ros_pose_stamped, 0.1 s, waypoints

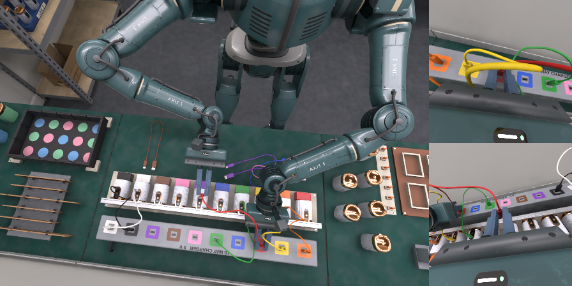R 524 -172 163, 93 -1 -36, 0 -100 1, 11. L 649 9 99, 78 0 -62, -1 -100 -1, 15. Base. Camera 616 -124 825, -34 -4 -94, -10 99 -1
right_pose: {position: {x: 0.5236, y: -0.1722, z: 0.1628}, orientation: {x: 0.825, y: 0.000, z: 0.565, w: 0.004}}
right_gripper: {position: 0.0107}
left_pose: {position: {x: 0.6488, y: 0.0089, z: 0.0992}, orientation: {x: -0.900, y: 0.005, z: -0.436, w: 0.002}}
left_gripper: {position: 0.0148}
base: {forward: 0.0000, left: 0.0000, turn_left: 0.000}

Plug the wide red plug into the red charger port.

right_pose: {position: {x: 0.5237, y: -0.1724, z: 0.1627}, orientation: {x: 0.826, y: 0.000, z: 0.564, w: 0.004}}
right_gripper: {position: 0.0000}
left_pose: {position: {x: 0.6498, y: 0.0079, z: 0.0973}, orientation: {x: -0.903, y: 0.002, z: -0.429, w: 0.001}}
left_gripper: {position: 0.0338}
base: {forward: -0.0001, left: 0.0000, turn_left: 0.000}
